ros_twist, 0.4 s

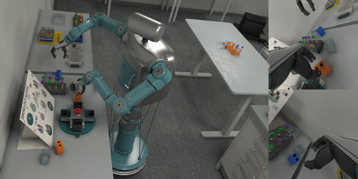R 449 -424 203, 0 0 -100, 93 -36 0, 50, tips 15 14 125, 21 79 126, 4 79 125. L 406 -129 103, 0 0 -100, -65 76 0, 41, tips 15 -19 124, 21 -75 125, 4 -75 125. Base. Camera 894 1137 1329, -46 -61 -64, -87 47 18

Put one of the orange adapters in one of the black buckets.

right_twist: {linear: {x: 0.000, y: 0.000, z: 0.000}, angular: {x: 0.00, y: 0.00, z: 0.00}}
right_gripper: {position: 0.050}
right_thumb: {thumb_x: 0.000, thumb_y: 0.000, thumb_z: 0.000}
right_index: {index_x: 0.000, index_y: 0.000, index_z: 0.000}
right_middle: {middle_x: 0.000, middle_y: 0.000, middle_z: 0.000}
left_twist: {linear: {x: -0.001, y: -0.001, z: -0.005}, angular: {x: 0.01, y: 0.01, z: 0.00}}
left_gripper: {position: 0.042}
left_thumb: {thumb_x: 0.000, thumb_y: 0.000, thumb_z: 0.000}
left_index: {index_x: 0.000, index_y: 0.000, index_z: 0.000}
left_middle: {middle_x: 0.000, middle_y: 0.000, middle_z: 0.000}
cmd_vel: {linear: {x: 0.000, y: 0.000}, angular: {z: 0.000}}
